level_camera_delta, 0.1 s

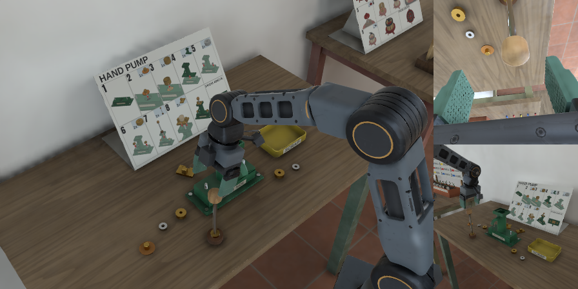R -9 786 720, -21 96 -17, 64 1 -76, 82. Camera 1009, 0 69 73, 100 0 0

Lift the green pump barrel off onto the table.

R509501562507500491500
